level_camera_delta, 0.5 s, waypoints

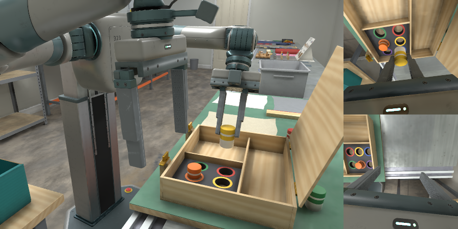R -15 190 390, 8 100 -4, -49 0 -87, 128. L 152 281 634, -17 87 -46, 94 1 -34, 39. Base. Camera 447, 0 35 94, 100 -1 0

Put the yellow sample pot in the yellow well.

R501500501499500499500 L489589465499500499496 B500500500
